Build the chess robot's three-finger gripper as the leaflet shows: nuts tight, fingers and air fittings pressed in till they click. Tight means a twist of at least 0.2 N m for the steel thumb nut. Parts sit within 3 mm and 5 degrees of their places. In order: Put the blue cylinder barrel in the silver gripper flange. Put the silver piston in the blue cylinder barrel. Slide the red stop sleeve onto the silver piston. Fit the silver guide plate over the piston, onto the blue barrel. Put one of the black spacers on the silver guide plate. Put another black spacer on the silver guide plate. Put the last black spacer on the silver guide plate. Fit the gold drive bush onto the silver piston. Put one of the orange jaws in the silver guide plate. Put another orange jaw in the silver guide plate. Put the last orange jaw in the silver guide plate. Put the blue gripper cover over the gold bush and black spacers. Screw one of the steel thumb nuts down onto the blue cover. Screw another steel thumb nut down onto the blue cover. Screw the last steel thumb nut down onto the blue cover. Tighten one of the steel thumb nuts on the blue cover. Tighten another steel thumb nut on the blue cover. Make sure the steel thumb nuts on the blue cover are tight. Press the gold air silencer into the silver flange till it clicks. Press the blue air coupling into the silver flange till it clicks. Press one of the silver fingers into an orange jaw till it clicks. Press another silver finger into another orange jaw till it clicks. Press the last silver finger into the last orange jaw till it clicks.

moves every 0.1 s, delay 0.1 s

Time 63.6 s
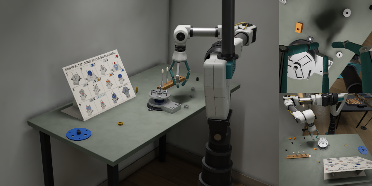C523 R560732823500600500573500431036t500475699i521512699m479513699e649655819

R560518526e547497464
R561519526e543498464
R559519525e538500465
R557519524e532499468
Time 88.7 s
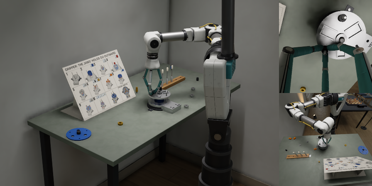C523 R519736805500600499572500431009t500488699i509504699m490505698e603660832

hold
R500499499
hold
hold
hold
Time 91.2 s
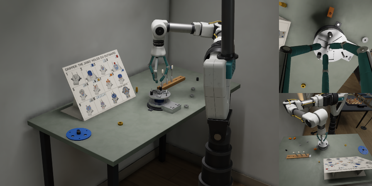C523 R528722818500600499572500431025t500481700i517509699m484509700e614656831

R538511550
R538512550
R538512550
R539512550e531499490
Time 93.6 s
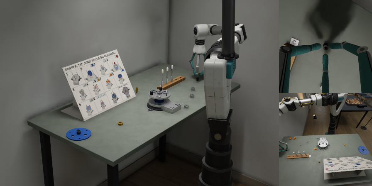C523 R596748907500600499572500431025t500481700i517509699m484509700e633657826

hold
R500498497
hold
hold
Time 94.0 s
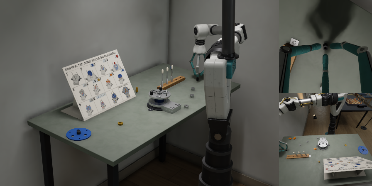C523 R596748907500600500572500431025t500481700i517509699m484509700e634657826

R500506497
R500513497
R500517497
R500516498
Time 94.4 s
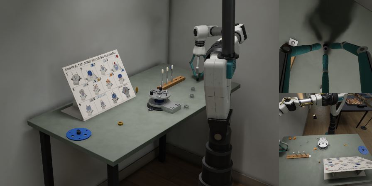C523 R596751907500600500572500431025t500481700i517509699m484509700e634657826

hold
R501504498
hold
hold
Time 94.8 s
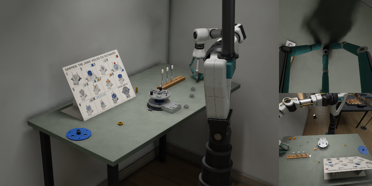C523 R596755907500600500572500431025t500481700i517509699m484509700e632658827

R500498497
hold
Rt500505500i496498500m505497500
hold
Rt500505500i496498500m505497500
Rt500505500i496498500m505497500
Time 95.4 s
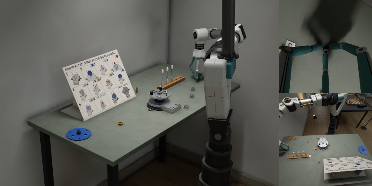C523 R596755907500600500572500431017t500485700i514508699m488507700e632658827

Rt500505500i496498500m505497500
Rt500501500i499500500m502499500
Rt500505498i494496498m507496497
Rt500509496i489493495m512493494
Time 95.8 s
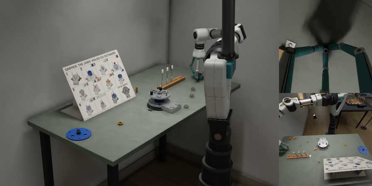C523 R596755907500600500572500431012t500488700i512507700m490506701e632658827

Rt500512495i486491494m515491493
Rt500511496i486492494m513491494
R498494494
R495488488
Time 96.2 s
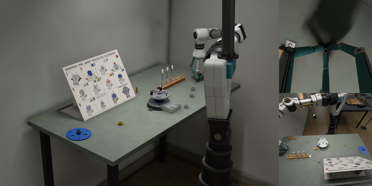C523 R596755907500600500572500431009t500489699i511506699m492506699e632658827

R489482477
R483479464
R477479452e524495490
R473480445e524498489
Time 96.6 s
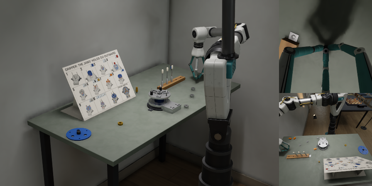C523 R593750901500600500572500431009t500489699i511506699m492506699e638656824

R471481442
R470482441
R470482441m512490494
R470482441
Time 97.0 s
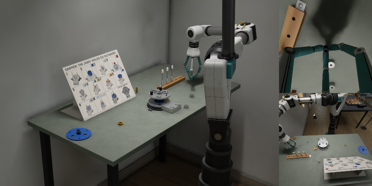C523 R582744882500600501572501431009t500489699i511506699m492506699e647654820

R470483440e504501498
R470483440
R470483441
R471483441
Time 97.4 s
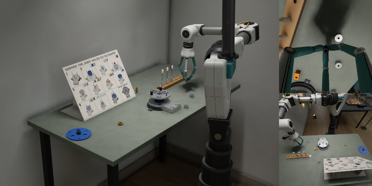C523 R572739862500600501572501431009t500489699i510506699m492505699e649653818

R471483441
R470483441
R470482441e483505509
R469483441
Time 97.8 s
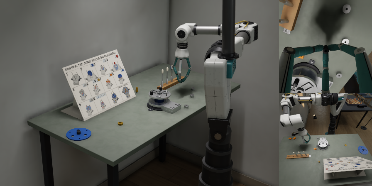C523 R561733843500600501572500431009t500489699i510506699m492505699e647653820

R470483441
R471483441
R471484441i488491494m512489494
R472486443
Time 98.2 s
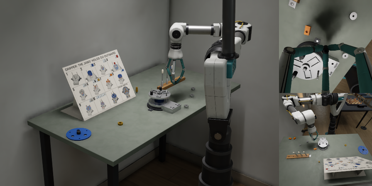C523 R550728823500600501572500431009t500489699i510506699m492505699e639654824

R475490450
R480495460
R487499473
R494500485
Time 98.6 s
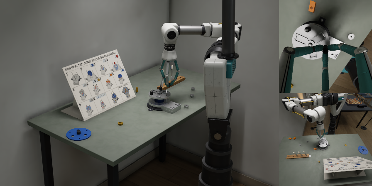C523 R541724806500600500572500431009t500488699i510506698m491504699e626655829

hold
hold
hold
R500499498
R500500497i489492495m512490494
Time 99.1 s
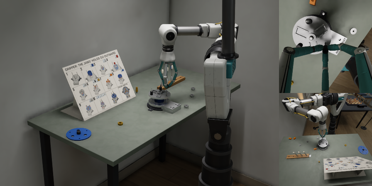C523 R539725803500600500572500431009t500488699i510506698m491504699e623655829

R499501495
R500502496
R500504497
R501505498
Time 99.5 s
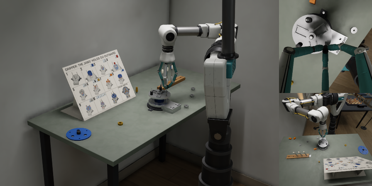C523 R539726802500600500572500431009t500488699i510506698m491504699e623656829

R501506498
R501505498
R500505499
R500505499
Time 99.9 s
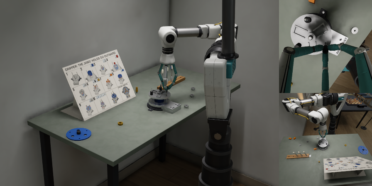C523 R539728802500600500572500431009t500488699i510506698m491504699e623656829

R500506499i489491496
R501506498
R501506498
R501505498
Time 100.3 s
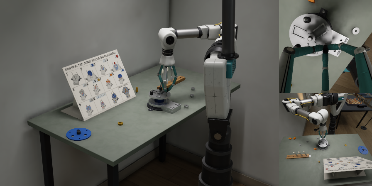C523 R539730802500600500572500431009t500489699i511505699m492504699e623656829

R500505499
R500505499
R500506499
R500506499
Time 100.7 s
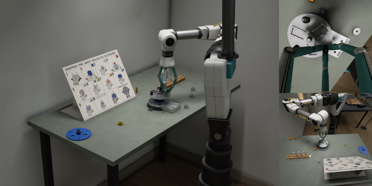C523 R539733802500600500572500431009t500489699i511505699m492504699e623656829

R501505498
R501505498
R501505498
R500506499
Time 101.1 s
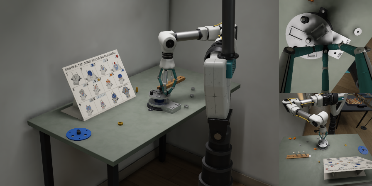C523 R539735801500600500572500431009t500489699i511505699m492504699e623656829

R500506499
hold
hold
hold
R500499499i487492495m511490495
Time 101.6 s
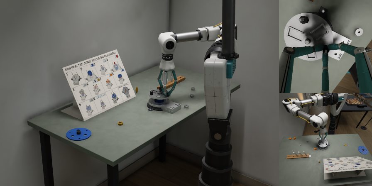C523 R539737802500600500572500431009t500489699i511505699m492504699e622657830

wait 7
Rt500507497i491494496m508493496
Rt500502499i497498499m502498499
Rt500499500i501500500m499500500
Rt500499500i501501500m499500500
Rt500498500i501501500m498501500
Rt500498500i502501500m498501500
Rt500494500i505503500m493504500
Rt500493500i506504500m492505500
Ri504503500
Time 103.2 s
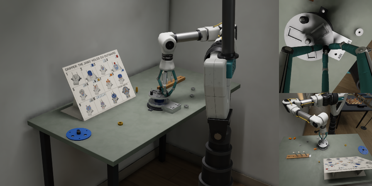C523 R538737802500600500572500431019t500484699i515508699m487507699e622657830

R501498499
R501496499
R501489498
R500479497t500499500
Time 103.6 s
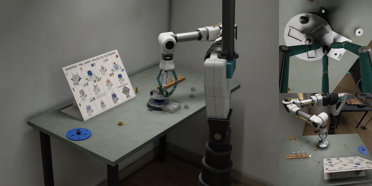C523 R539736802500600500572500431030t500479699i519511699m481510699e622657830

R495467494
R488461488
R475473477
R463491468
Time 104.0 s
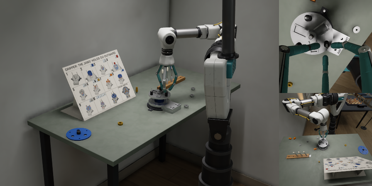C523 R537727800500600500572500431031t500478699i519511699m481511699e621656830

R455507462
R453515460
R454517458e435512497
R454518459e438509494
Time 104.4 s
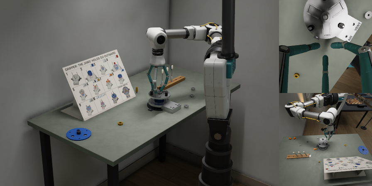C523 R523727789500600500572500431031t500478699i519511699m481511699e600659832

R454518459
R454519459
R454519459
R454518459
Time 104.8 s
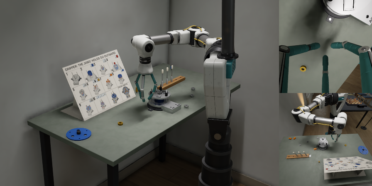C523 R507734776501600500572500431031t500478699i519511699m481511699e577663829

R454518460
R455518460
R456519461
R460519464
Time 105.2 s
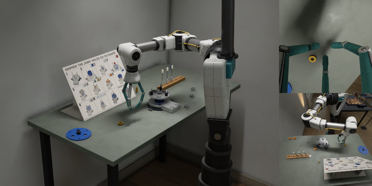C523 R490741763501600500572499431031t500478699i519511699m481511699e556668821

R468519470
R477517479
R488511488
hold
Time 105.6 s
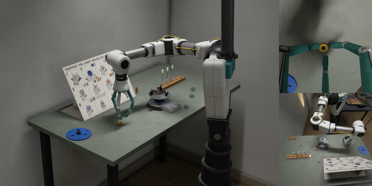C523 R478748752501600500572499431031t500478699i519511699m481511699e543672812

hold
hold
R501506499t500497500i503502500m497502500
R500512499
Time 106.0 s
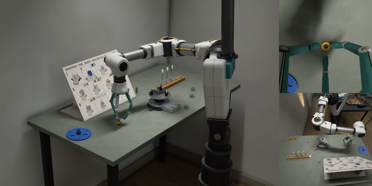C523 R477749751500600500572500431031t500478699i519511699m481511699e542673811

R501517499i502501500
R500515499
R501510499
hold
